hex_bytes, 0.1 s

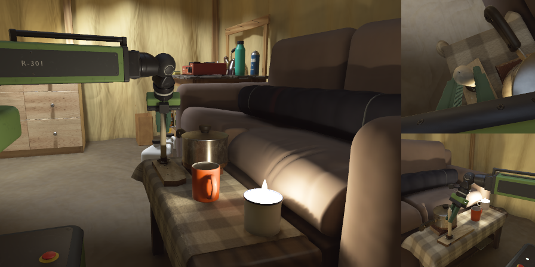R -137 204 1106, -9 86 50, 99 1 17, 21. Camera 359, 0 20 98, 100 0 0

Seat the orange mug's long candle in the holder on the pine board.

7E7800829800800800FFB
